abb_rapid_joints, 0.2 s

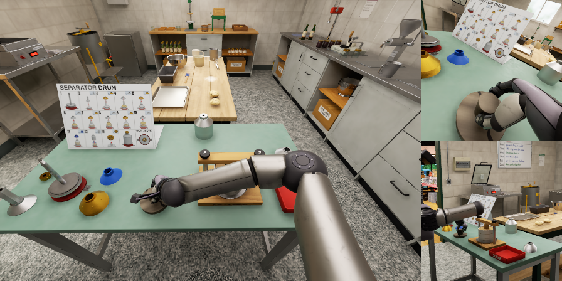R joints 99 8 71 108 -134 -50 120, 410 225 41, -11 47 -88, 98 22 0, 35, tips 13 14 104, 20 61 105, 6 62 105, -9 34 55. Torso joints 723. Base. Camera 127 12 554, 75 4 -66, 5 -100 1
MoveAbsJ [99.2,8.4,71.5,107.9,-133.5,-49.9,119.5], vmax, fine, tool0;
g_MoveTo 35.2;
Set_thumb [12.7,13.5,104.2];
Set_index [20.2,60.9,105.1];
Set_middle [5.7,61.7,105.0];
Set_ring [-8.6,34.0,55.1];
Set_torso [723.0];
Set_base [0.0,0.0,0.0];

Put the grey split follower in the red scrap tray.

g_MoveTo 17.0;
Set_thumb [16.8,54.9,88.1];
Set_index [18.2,41.9,99.1];
Set_middle [4.5,44.0,97.9];
Set_ring [-8.6,34.0,53.1];
Set_base [0.1,0.0,0.0];
